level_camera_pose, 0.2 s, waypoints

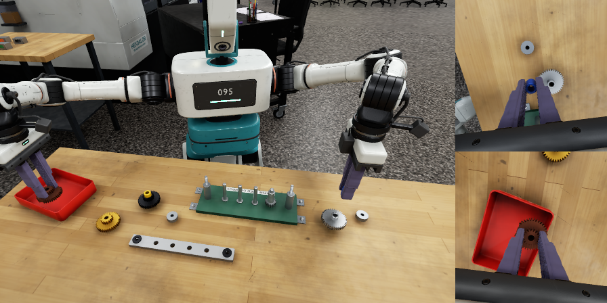R -484 485 478, 0 100 0, -17 0 -99, 25. L 280 471 444, 0 100 0, -17 0 -98, 18. Base. Camera 568, -1 61 79, 100 2 0
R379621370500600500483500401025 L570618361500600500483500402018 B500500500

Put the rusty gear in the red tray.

R379622372500600500483500401000 L570618361500600500483500402000
